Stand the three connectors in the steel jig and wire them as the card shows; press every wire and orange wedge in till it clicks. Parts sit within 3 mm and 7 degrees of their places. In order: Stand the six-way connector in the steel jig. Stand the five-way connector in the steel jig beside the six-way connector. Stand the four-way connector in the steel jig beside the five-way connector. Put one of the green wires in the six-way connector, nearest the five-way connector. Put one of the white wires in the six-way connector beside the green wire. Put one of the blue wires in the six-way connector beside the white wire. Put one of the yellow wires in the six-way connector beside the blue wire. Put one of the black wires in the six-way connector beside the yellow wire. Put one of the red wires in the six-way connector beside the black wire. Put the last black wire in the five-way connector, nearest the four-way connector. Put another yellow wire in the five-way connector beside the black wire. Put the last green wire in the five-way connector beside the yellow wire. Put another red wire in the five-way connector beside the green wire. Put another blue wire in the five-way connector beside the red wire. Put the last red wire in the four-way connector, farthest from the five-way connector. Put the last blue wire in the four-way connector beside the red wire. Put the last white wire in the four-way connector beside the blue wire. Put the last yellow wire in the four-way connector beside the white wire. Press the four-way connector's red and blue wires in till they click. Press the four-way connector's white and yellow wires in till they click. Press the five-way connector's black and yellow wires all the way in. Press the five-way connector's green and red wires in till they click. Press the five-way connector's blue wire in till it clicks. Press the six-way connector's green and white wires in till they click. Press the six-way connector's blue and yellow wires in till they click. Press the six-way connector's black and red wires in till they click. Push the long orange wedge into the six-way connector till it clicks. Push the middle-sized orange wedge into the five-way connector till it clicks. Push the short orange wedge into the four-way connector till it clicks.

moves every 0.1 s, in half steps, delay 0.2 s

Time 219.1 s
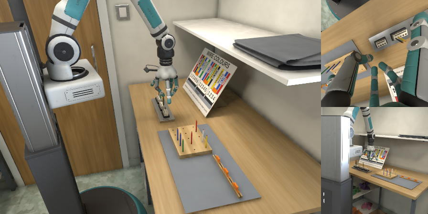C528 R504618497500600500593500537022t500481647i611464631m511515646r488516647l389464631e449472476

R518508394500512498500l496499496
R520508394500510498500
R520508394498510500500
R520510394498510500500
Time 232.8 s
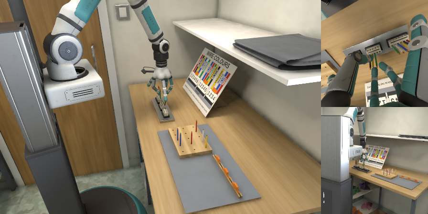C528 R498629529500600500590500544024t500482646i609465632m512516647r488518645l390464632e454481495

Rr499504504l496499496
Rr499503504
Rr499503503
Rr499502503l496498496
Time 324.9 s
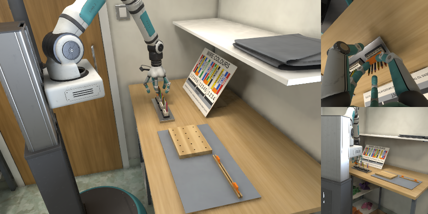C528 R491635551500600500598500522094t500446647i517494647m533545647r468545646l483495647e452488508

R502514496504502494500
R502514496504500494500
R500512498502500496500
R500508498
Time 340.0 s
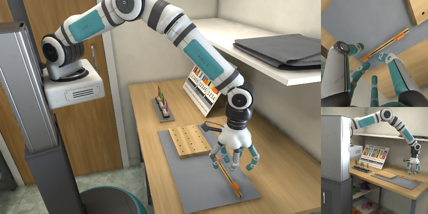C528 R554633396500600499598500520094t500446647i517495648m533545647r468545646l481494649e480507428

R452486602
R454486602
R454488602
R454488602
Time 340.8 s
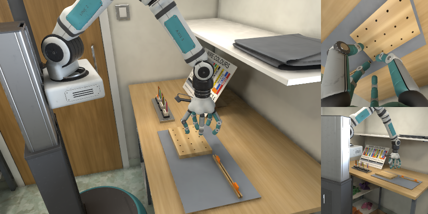C528 R534628440500600499598500520094t500446647i517495648m533545647r468545646l481494649e471486450

R454486600
R454486600
R454488600
R454488602
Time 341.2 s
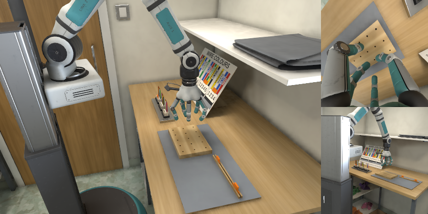C528 R525626462500600499598500520094t500446647i517495648m533545647r468545646l481494649e465480461

R454488602
R454488600
R456488600
R456488600
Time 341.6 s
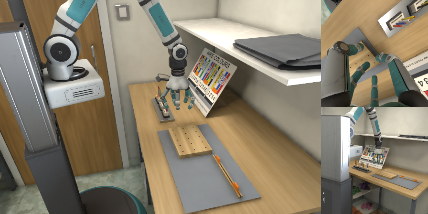C528 R515624485500600499598500520094t500446647i517495648m533545647r468545646l481494649e459477471

R454488600
R454486600
R456488598
R461498589
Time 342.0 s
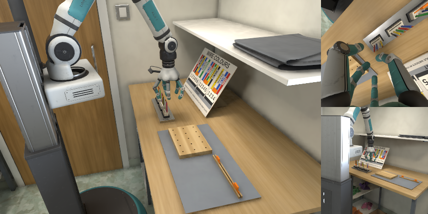C528 R505621507500600499598500520094t500446647i517495648m533545647r468545646l481494649e453475481

R466514575
R480544546
R491568519
R498562502
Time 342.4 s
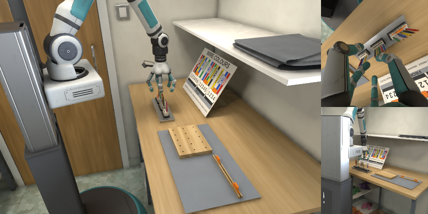C528 R496621526500600499598500520094t500446647i517495648m533545647r468545646l481494649e449476490

R498540498
R498518496
hold
hold
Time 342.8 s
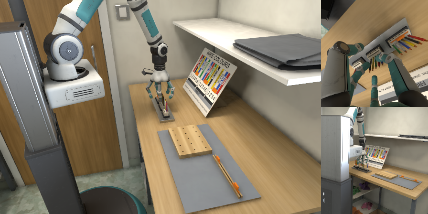C528 R495634529500600499598500520094t500446647i517495648m533545647r468545646l481494649e455483497

hold
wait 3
R502498494
hold
hold
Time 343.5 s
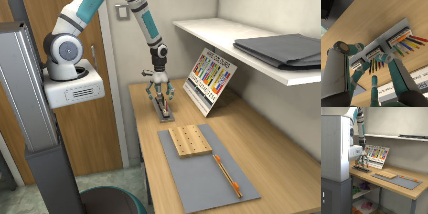C528 R495635529500600500598500520094t500446647i517495648m533545647r468545646l481494649e455484497

hold
Ri503499500l497498500
hold
Rl497499500
Ri503499500l496499500
Ri503499500
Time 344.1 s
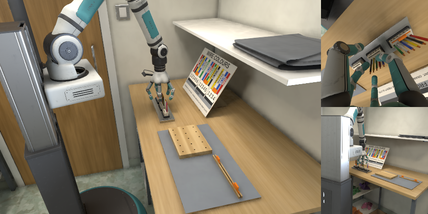C528 R496635528500600500598500520094t500446647i518494648m533545647r468545646l479493648e455484497

Ri503499500l496499500
Ri503499500l496499500
Ri503499500
Ri503499500l497499500
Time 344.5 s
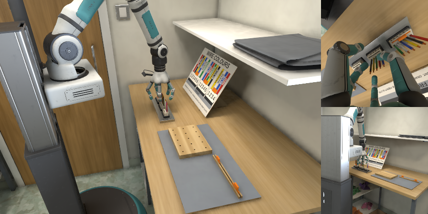C528 R496635528500600500598500520094t500446647i522493648m533545647r468545646l476492648e455484497

Ri503499500l498499499
Ri503499500
Ri503499500l500500499
Ri502499499l501500499
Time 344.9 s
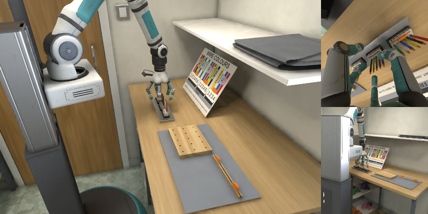C528 R496635528500600500598500520094t500446647i525492648m533545647r468545646l472491648e455484497

R500486498
R500468496
R501446490
R507436481
R516454455
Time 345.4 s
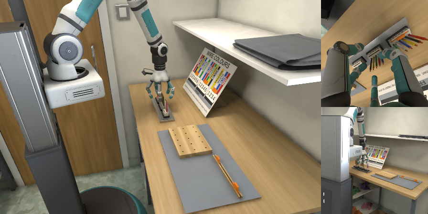C528 R496632528500600500598500520094t500446647i527491647m533545647r468545646l473491647e454482495

R529482430
R539502411
R542508402
R540510401
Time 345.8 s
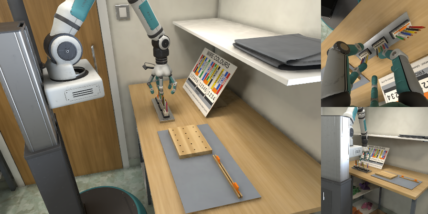C528 R499623520500600500598500520094t500446647i527491647m533545647r468545646l473491647e451476487

R540508401
R542508400
R542508400
R542510398
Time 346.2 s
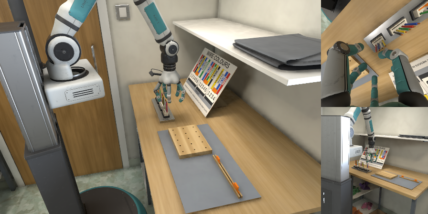C528 R508625499499600500598500520094t500446647i527491647m533545647r468545646l473491647e457477478

R540510399
R542510400
R542508402
R540510401
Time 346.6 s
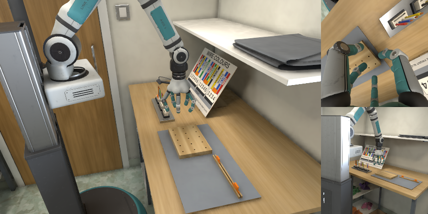C528 R518627478499600500598500520094t500446647i527491647m533545647r468545646l473491647e463479468

R540510401
R542508400
R540508403
R540510403
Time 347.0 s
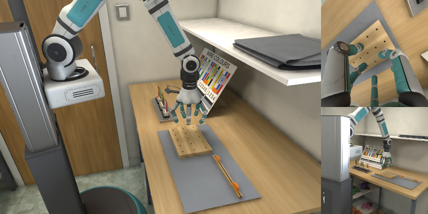C528 R527629456500600500598500520094t500446647i527491647m533545647r468545646l473491647e468484457

R540510403
R542508400
R540508401
R540510403
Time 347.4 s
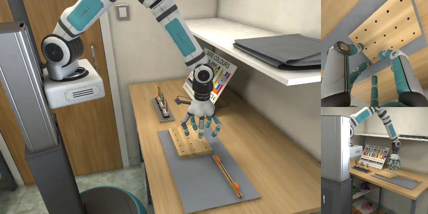C528 R536632435500600500598500520094t500446647i527491647m533545647r468545646l473491647e473490446

R540510403
R540508403
R540508403
R541508405
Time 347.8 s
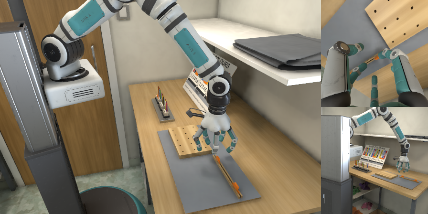C528 R546634414499600500598500520094t500446647i527491647m533545647r468545646l473491647e478499436

R539510407
R536518417
R527526432
R515530461
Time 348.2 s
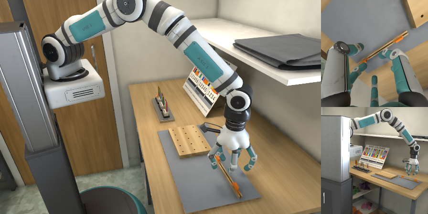C528 R555636393499600500598501520094t500446647i527491647m533545647r468545646l473491647e481512426

R505528484
R500516498
hold
R498498502
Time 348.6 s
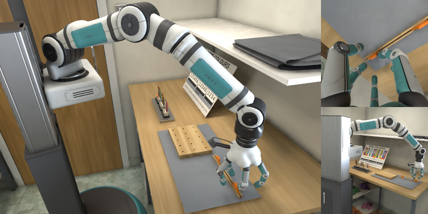C528 R559643383499600500598501520094t500446647i527491647m533545647r468545646l473491647e483523421

hold
hold
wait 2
R496496504
hold
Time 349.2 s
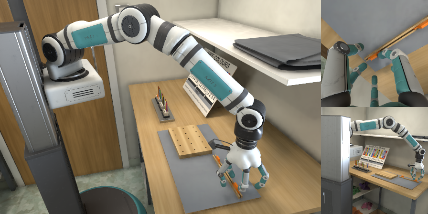C528 R559644383500600500598500520094t500446647i527491647m533545647r468545646l473491647e484524421

hold
hold
R498506502
R498516502
R498520502
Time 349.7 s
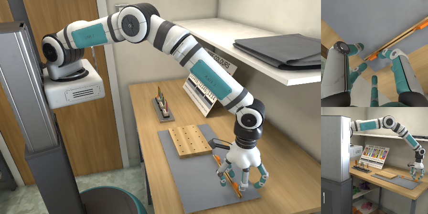C528 R559644383500600500598500520094t500446647i527491647m533545647r468545646l473491647e484523421

R498518502
R498510502
hold
hold
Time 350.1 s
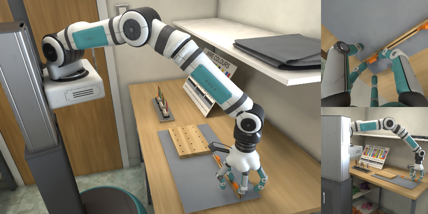C528 R559648384500600500598500520094t500446647i527491647m533545647r468545646l473491647e484526421

R498498500
R498498500i496501501l503501501
hold
hold
Ri496501500l503501500
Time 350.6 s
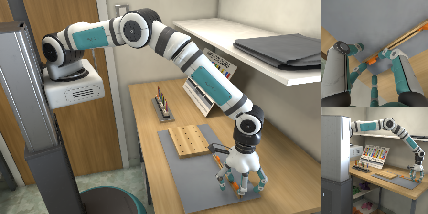C528 R559648384500600500598500520094t500446647i527491647m533545647r468545646l473491647e485527421

Rl503501500
Ri497501500l503501500
Ri496501500l503501500
Ri496501500l504502500
